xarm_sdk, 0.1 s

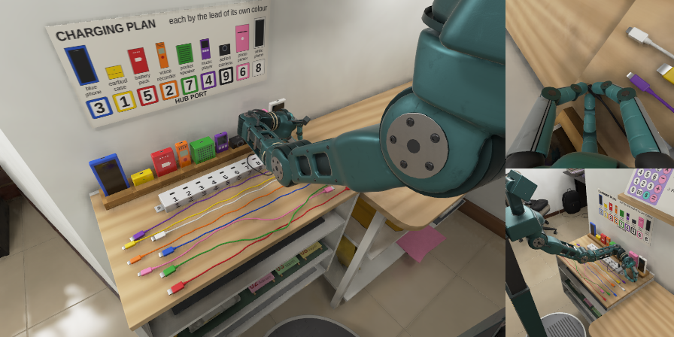R 571 -290 23, -7 -65 -76, -12 76 -64, 10, tips 0 -13 152, 11 6 153, -12 7 153. Base. Camera 10 283 592, 61 -42 -67, -55 -83 1
arm.set_servo_cartesian([570.8, -290.5, 23.1, -140.0, -7.7, -177.4])
arm.set_gripper_position(55)
arm.move_thumb(0.0, -12.9, 152.4)
arm.move_index(11.2, 6.4, 152.6)
arm.move_middle(-11.7, 6.8, 152.6)
base.move(0.0, 0.0, 0.0)

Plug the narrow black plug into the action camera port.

arm.set_servo_cartesian([566.1, -290.1, 23.5, -140.3, -5.3, -176.0])
arm.set_gripper_position(44)
arm.move_thumb(0.0, -12.4, 152.4)
arm.move_index(9.2, 5.5, 151.2)
arm.move_middle(-10.3, 5.8, 151.9)
